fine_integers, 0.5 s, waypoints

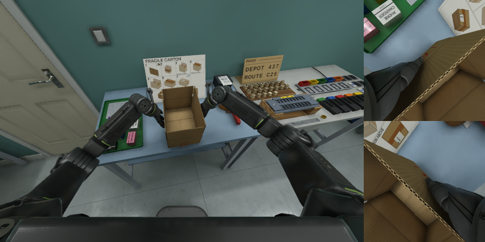R 589 -45 1013, -6 93 -38, 27 -35 -90, 26, tips 47 88 62, 22 122 80, 4 130 83, -15 123 80, -33 104 70. L 571 53 1013, 24 -90 -37, -14 -41 90, 24, tips 47 -87 62, 22 -120 83, 4 -129 86, -15 -121 83, -33 -103 71. Base. Head 0 52. Camera 130 0 1528, 61 0 -79, 0 -100 0
58948,-4475,101339,-19332,-3064,-1214,2603,4659,8751,6210,2229,12222,7957,431,13007,8264,-1475,12273,8003,-3336,10444,7036,57135,5297,101333,19639,127,3299,2427,4669,-8725,6240,2218,-11954,8287,361,-12870,8595,-1495,-12105,8283,-3341,-10341,7140,0,0,0,-12,9086

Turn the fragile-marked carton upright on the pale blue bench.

60093,-5318,99245,-19432,-2392,353,2265,4655,8689,6293,2237,11697,8492,297,12745,8745,-1478,12111,8299,-3340,10452,7047,57854,6884,99236,19557,1243,2014,2347,4684,-8724,6232,2358,-12164,7871,376,-12666,8827,-1469,-12016,8374,-3342,-10297,7089,7,-9,3,10,9087
